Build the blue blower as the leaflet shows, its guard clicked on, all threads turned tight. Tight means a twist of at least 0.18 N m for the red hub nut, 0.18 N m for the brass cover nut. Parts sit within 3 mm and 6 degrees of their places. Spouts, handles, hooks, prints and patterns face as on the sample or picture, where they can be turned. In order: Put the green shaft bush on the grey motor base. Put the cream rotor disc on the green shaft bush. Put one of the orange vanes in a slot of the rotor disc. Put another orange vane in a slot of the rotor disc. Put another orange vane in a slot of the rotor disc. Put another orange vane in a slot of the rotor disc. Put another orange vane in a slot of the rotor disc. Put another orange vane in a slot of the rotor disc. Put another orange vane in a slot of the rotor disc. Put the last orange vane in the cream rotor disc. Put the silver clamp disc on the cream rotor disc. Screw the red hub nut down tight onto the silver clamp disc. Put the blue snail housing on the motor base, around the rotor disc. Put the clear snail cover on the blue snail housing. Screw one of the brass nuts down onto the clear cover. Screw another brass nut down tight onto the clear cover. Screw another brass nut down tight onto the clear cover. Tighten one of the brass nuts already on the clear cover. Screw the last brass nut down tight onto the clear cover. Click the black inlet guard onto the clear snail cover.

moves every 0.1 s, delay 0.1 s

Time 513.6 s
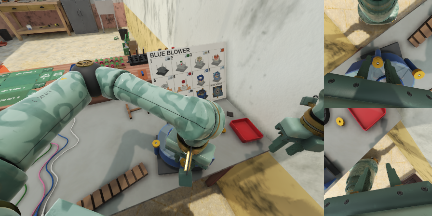C546 R592600298500600499600500491039e633543239 L518603289501600500413501549033e453549321 E515546

R479523545501451500500 L493477505500494500500
R479524545501451500500 L484479511500488501500
R478526546501451501500 L469482522500477500500
R480527544501453501500 L457484531500467500500
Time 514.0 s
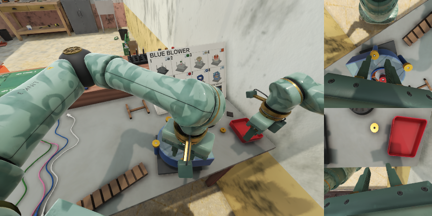C546 R582611318500600499580501560039e623545259 L515594291501600501409500541033e449540322 E515546

R482526539501459500500 L450486535499461500500e436485494
R485523531501467500500 L449489536499460500500
R491517520501478500500 L449491536500460501500
R495511511501488500500 L449492536500460501500
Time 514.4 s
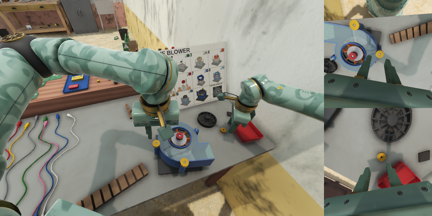C546 R575622334500600498531502595039e610550273 L495588306502600500401502487033e423534319 E515546

R498505504501495500500 L449493537500459501500
L450495536500461501500
L457497531500466501500
L465498526500472501500
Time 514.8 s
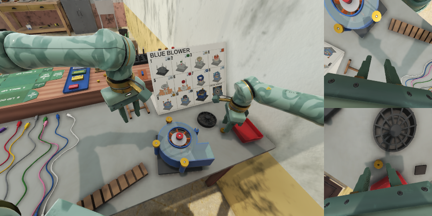C546 R573625337500600499520501598039e606551276 L472585322502600501426501433033e400531309 E515546

L476499518500481501500
L485500510500489501500
L494500504501495501500
hold
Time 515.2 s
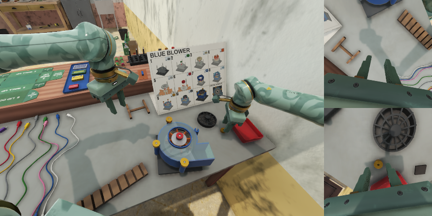C546 R573625337500600499520501598039e607551276 L461585330501600500450501414033e393531304 E515546

L500500500
hold
R500501500
R500507500500499500500
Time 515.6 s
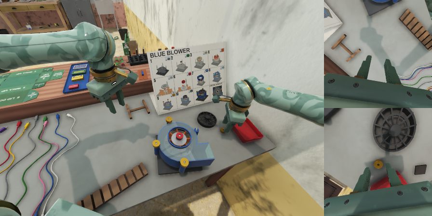C546 R573625337500600499520501598039e606551276 L460585330500600501451501413033e393531304 E515546

R500514500
R500517500
R500516500
R500512499 L500499499
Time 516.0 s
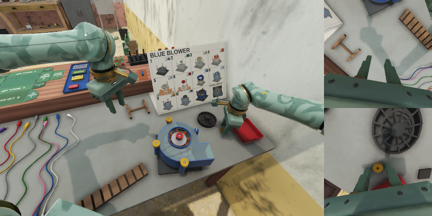C546 R573631338500600499519501598039e605554276 L460585330500600501451501413033e393531304 E515546

R500506500
hold
hold
R500500499501500500461
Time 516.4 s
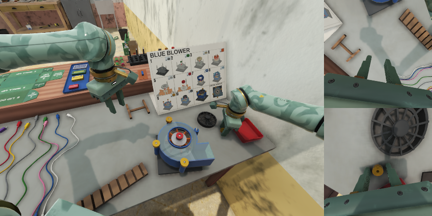C546 R573634338500600499519501598039e604556276 L460585330500600501451501413033e393531304 E515546

hold
hold
hold
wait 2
R498489499500498500500
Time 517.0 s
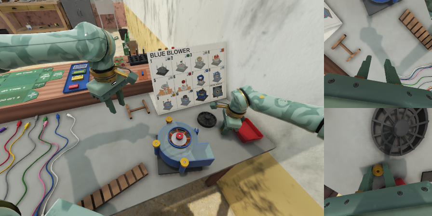C546 R574634337500600500519500598024e605556276 L460585330500600501451501413033e393531304 E515546

R494476497500494500500
R482465492500483500500
R468459486499470500500
R458456482499461500500
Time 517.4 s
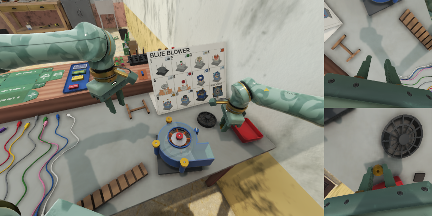C546 R568623335500600500500500600024e606551276 L460585330500600501451501413033e393531304 E515546

R453456479499456500500
R451458478499453500500
R450459478500453500500
R455465480500458500500
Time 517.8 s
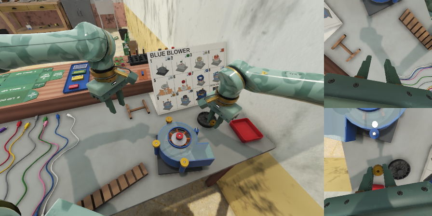C546 R548604326500600500438500579024e603537279 L460585330500600501451501413033e393531304 E515546

R462472483499464500500
R474481488499475500500
R484489493500485501500
R493495496500493501500
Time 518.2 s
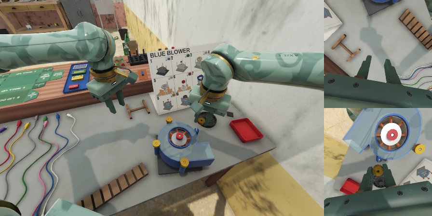C546 R534594319501600499410501543024e596528282 L460585330500600501451501413033e393531304 E515546

R498498499
hold
hold
R500509499
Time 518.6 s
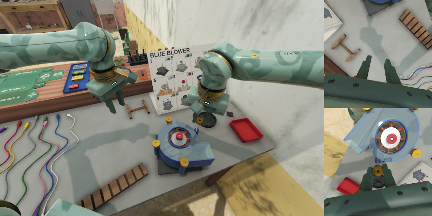C546 R533593319500600499408500539024e595527282 L460585330500600501451501413033e393531304 E515546

R500517499
R500516499
R500511499
R500507499
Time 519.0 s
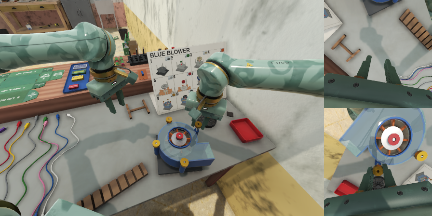C546 R533599319500600499408500539024e595530283 L460585330500600501451501413033e393531303 E515546

R500504500
R500502500
R500502499
R500503499
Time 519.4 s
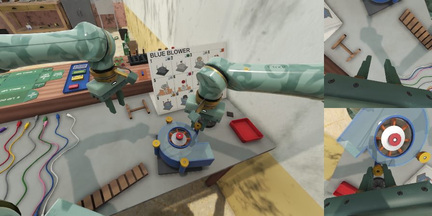C546 R533601319500600499408500539024e595532283 L460585330500600501451501413033e393531304 E515546

R500504500
R500504500
R500504499
R500502499
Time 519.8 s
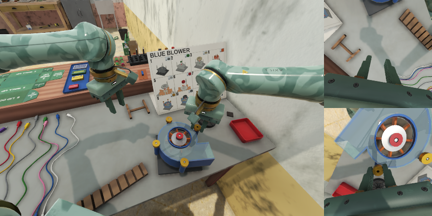C546 R533603319500600499408500539024e594533283 L460585330500600501451501413033e393531304 E515546

hold
hold
R500501500500516500500
R500500500500533500500
R500500500500544500500
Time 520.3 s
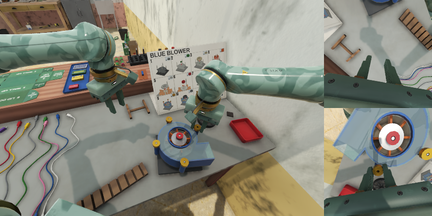C546 R533603319500600499416500554024e595533283 L460585330500600501451501413033e393531304 E515546

R500500500500551500500
R500500500500555500500e502513500
R500500500500556500500
R500500500500557500500
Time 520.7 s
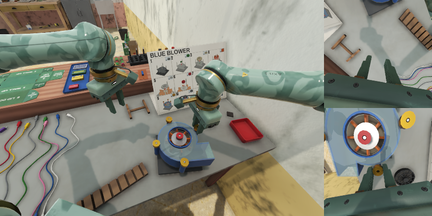C546 R533603319500600499477501597024e595537283 L460585330500600501451501413033e393531304 E515546

R500500500500557500500
R500500500500556500500
R500500500500556500500
R500500500500556500500e501516499
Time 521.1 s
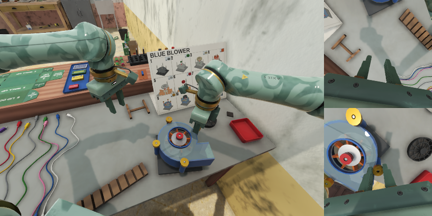C546 R533603319500600499559500581024e596542283 L460585330500600501451501413033e393531304 E515546

R500500500500556500500
R500500500501557500500
R500500499501556500500
R500500499500555500500
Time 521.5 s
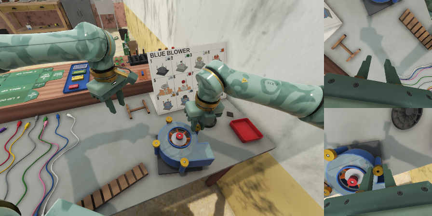C546 R533603319500600500600500508024e596548283 L460585330500600501451501413033e393531304 E515546

R500500499500555500500
R500500499500557500500
R500500499500557501500e497519498
R500500499500556501500e498514498
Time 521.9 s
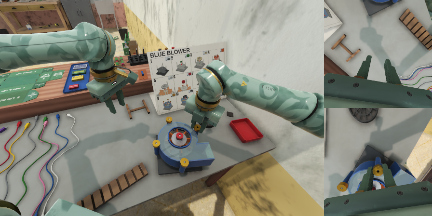C546 R533603319500600500572499431024e595554282 L460585330500600501451501413033e393531304 E515546

R500500499500555500500e498506500
R500500500500556500500e499503500
R500500500500556500500e500501500
R500500500500555500500
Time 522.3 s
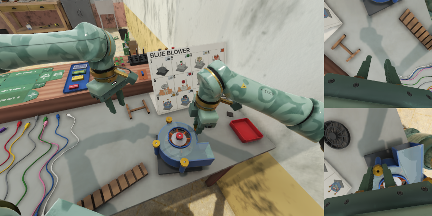C546 R533603319500600500495499400023e595558282 L460585330500600501451501413033e393531304 E515546

R500500500500554500500
R500500500500548500500
R500500500500538500500
R500500500500521500500
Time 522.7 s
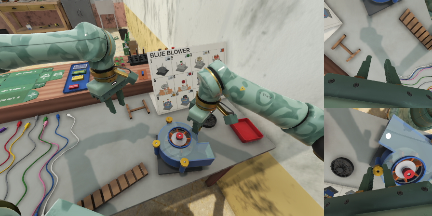C546 R533603319500600499428500431023e594562281 L460585330500600501451501413033e393531304 E515546

R500500500500507500500
hold
hold
R500500500500498500510
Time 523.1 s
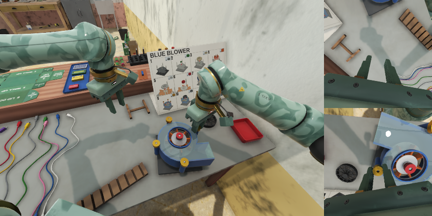C546 R533603319500600499420500440023e593563281 L460585330500600501451501413033e393531304 E515546

R500500500500494500500
R500500500500483500500
R500499499500470500500
R500499499500458500500
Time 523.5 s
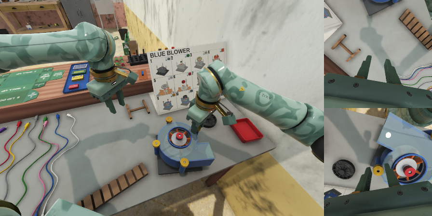C546 R533603319500600499432499427033e593562281 L460585330500600501451501413033e393531304 E515546

R500499499500450500500
R500499499500447500500
R500499499500446500500
R500500500500447500500
